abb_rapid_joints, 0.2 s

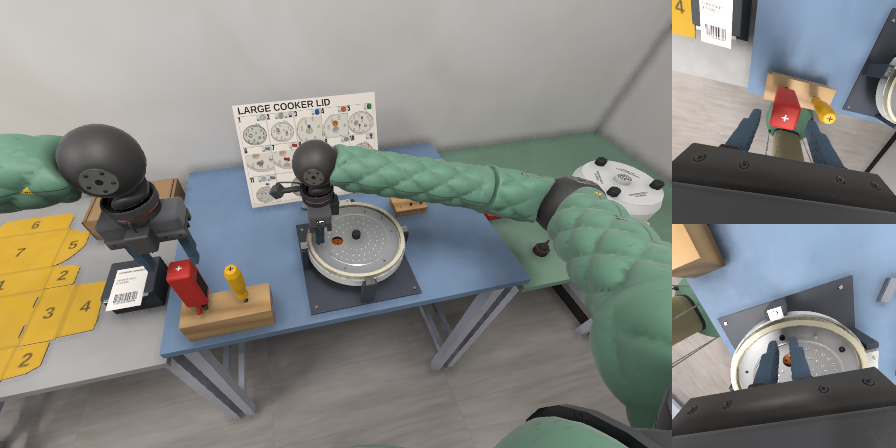R joints 61 36 -74 120 69 -99 -10, 613 -53 124, 0 0 -100, 100 -3 0, 16. L joints 94 61 -97 142 -92 86 -96, 493 215 251, 0 0 -100, 6 -100 0, 62. Torso joints 781. Base. Head -10 48. Camera 141 -11 688, 66 -11 -74, -17 -99 0
T_ROB_R: MoveAbsJ [61.2,36.3,-74.3,120.2,68.7,-99.3,-9.6], vmax, fine, tool0;
T_ROB_R: g_MoveTo 15.7;
T_ROB_L: MoveAbsJ [93.8,61.3,-96.8,141.8,-92.2,86.2,-96.3], vmax, fine, tool0;
T_ROB_L: g_MoveTo 62.2;
Set_torso [780.8];
Set_base [0.0,0.0,0.0];
Set_head [-9.7,47.6];

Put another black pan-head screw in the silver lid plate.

T_ROB_R: MoveAbsJ [62.2,39.1,-71.4,120.4,71.4,-100.7,-5.9], vmax, fine, tool0;
T_ROB_R: g_MoveTo 22.7;
T_ROB_L: MoveAbsJ [93.8,61.2,-96.8,141.8,-92.2,86.2,-96.2], vmax, fine, tool0;
